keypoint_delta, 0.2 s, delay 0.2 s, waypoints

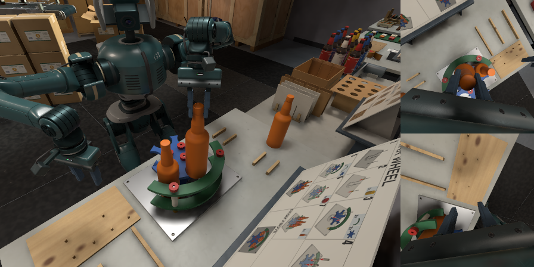R -305 510 379, -1 100 1, -97 -1 24, 48. L 7 343 484, 0 93 -37, -100 0 1, 31. Base. Camera 724, 2 65 76, 100 -3 0

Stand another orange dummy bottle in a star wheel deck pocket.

R500500500500499500500499501 L499569502531498498472498498 B500501500
